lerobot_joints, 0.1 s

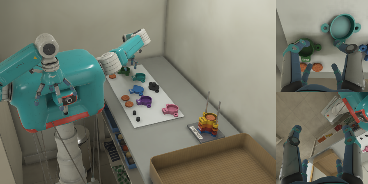R joints 112 40 -52 91 120 -115 -2, 350 -78 1312, 0 0 -100, 0 100 0, 126, tips 0 -73 123, 72 0 123, 0 72 123, -72 0 123. L joints 107 135 98 65 -111 -66 43, -381 594 948, 0 0 -100, 79 62 0, 86, tips 0 49 123, 49 0 123, 0 -50 123, -49 0 123. Torso joints 496. Base. Camera 1305 -243 1925, -74 40 -54, 47 88 0
{"right_j1.pos": 112.4, "right_j2.pos": 40.0, "right_j3.pos": -52.1, "right_j4.pos": 91.3, "right_j5.pos": 119.9, "right_j6.pos": -115.3, "right_j7.pos": -2.1, "right_grip.pos": 100, "right_thumb_x.pos": 0.0, "right_thumb_y.pos": -72.6, "right_thumb_z.pos": 123.2, "right_index_x.pos": 72.4, "right_index_y.pos": 0.0, "right_index_z.pos": 123.3, "right_middle_x.pos": 0.0, "right_middle_y.pos": 72.4, "right_middle_z.pos": 123.3, "right_ring_x.pos": -72.4, "right_ring_y.pos": 0.0, "right_ring_z.pos": 123.3, "left_j1.pos": 107.4, "left_j2.pos": 135.0, "left_j3.pos": 98.1, "left_j4.pos": 64.8, "left_j5.pos": -111.4, "left_j6.pos": -66.3, "left_j7.pos": 43.1, "left_grip.pos": 68, "left_thumb_x.pos": 0.0, "left_thumb_y.pos": 49.5, "left_thumb_z.pos": 123.3, "left_index_x.pos": 49.2, "left_index_y.pos": 0.0, "left_index_z.pos": 123.1, "left_middle_x.pos": 0.0, "left_middle_y.pos": -49.6, "left_middle_z.pos": 123.4, "left_ring_x.pos": -49.2, "left_ring_y.pos": 0.0, "left_ring_z.pos": 123.0, "t1.pos": 496.2, "forward.pos": 0.0, "left.pos": 0.0, "turn_left.pos": 0.0}

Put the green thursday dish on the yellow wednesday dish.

{"right_j1.pos": 112.6, "right_j2.pos": 40.0, "right_j3.pos": -52.0, "right_j4.pos": 91.7, "right_j5.pos": 120.2, "right_j6.pos": -115.2, "right_j7.pos": -1.6, "right_grip.pos": 100, "right_thumb_x.pos": 0.0, "right_thumb_y.pos": -72.5, "right_thumb_z.pos": 123.2, "right_index_x.pos": 72.3, "right_index_y.pos": 0.0, "right_index_z.pos": 123.3, "right_middle_x.pos": 0.0, "right_middle_y.pos": 72.3, "right_middle_z.pos": 123.3, "right_ring_x.pos": -72.3, "right_ring_y.pos": 0.0, "right_ring_z.pos": 123.3, "left_j1.pos": 107.5, "left_j2.pos": 135.6, "left_j3.pos": 98.1, "left_j4.pos": 64.0, "left_j5.pos": -111.6, "left_j6.pos": -66.5, "left_j7.pos": 43.5, "left_grip.pos": 68, "left_thumb_x.pos": 0.0, "left_thumb_y.pos": 49.7, "left_thumb_z.pos": 123.3, "left_index_x.pos": 49.5, "left_index_y.pos": 0.0, "left_index_z.pos": 123.1, "left_middle_x.pos": 0.0, "left_middle_y.pos": -49.6, "left_middle_z.pos": 123.3, "left_ring_x.pos": -49.6, "left_ring_y.pos": 0.0, "left_ring_z.pos": 123.0, "t1.pos": 496.3, "forward.pos": -30.0, "left.pos": -0.4, "turn_left.pos": 0.3}
